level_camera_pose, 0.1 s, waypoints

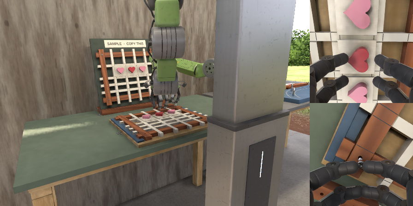R 108 313 1258, 0 100 0, -50 0 -86, 4, tips 19 -10 131, 18 10 131, -18 6 130, -18 -6 130. L 16 281 1070, 0 100 0, -48 0 88, 35, tips 18 26 146, 18 -26 146, -18 -27 146, -18 25 146. Base. Camera 1210, -1 24 97, 100 3 0
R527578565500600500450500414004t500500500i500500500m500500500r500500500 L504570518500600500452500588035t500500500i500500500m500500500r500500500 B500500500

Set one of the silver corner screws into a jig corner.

R527580565503600496450498414000t500504498i500493497m500495498r500505498 B500499500
